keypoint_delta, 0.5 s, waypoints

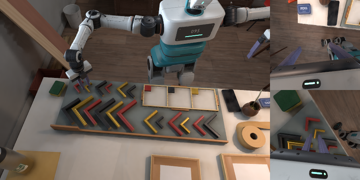R -301 903 590, 0 100 0, 76 0 65, 26. L 706 764 705, 0 100 0, -99 0 -17, 128. Base. Camera 975, -1 85 53, 100 1 0

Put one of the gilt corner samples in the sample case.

R500529501503500502496501496 L500500500
